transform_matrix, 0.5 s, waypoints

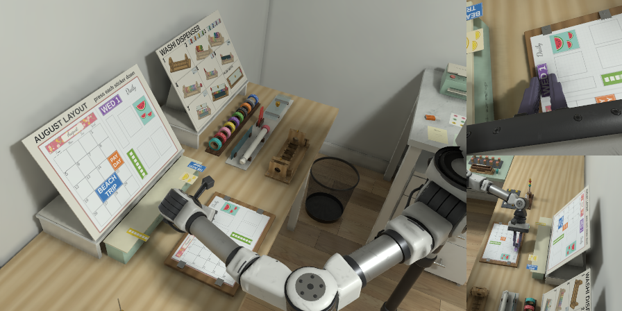R 775 -113 43, -19 -61 -77, -95 30 -1, 16. Camera 645 632 908, 6 -76 -65, -99 -14 7
matrix: -0.237 -0.953 -0.187 0.775 -0.733 0.302 -0.610 -0.113 0.638 -0.008 -0.770 0.043; gripper: 0.016

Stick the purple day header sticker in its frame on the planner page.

matrix: -0.235 -0.953 -0.189 0.775 -0.735 0.302 -0.607 -0.113 0.636 -0.004 -0.772 0.032; gripper: 0.031
